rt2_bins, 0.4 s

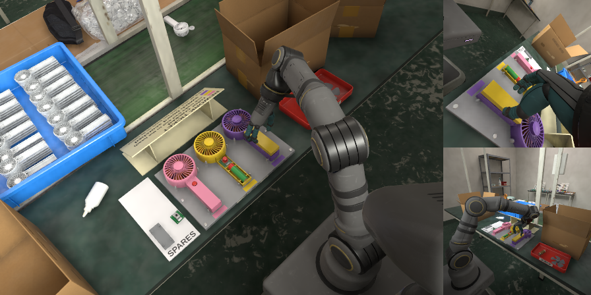R 433 -74 81, 0 0 -100, 0 100 0, 42, tips 13 12 104, 18 65 105, 3 67 105. Base. Camera -3 350 922, 47 -31 -83, -66 -74 -10

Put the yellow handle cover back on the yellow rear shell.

0 128 128 119 128 128 128 117 128 127 128 128 130 128 128 128 128 128 128 128
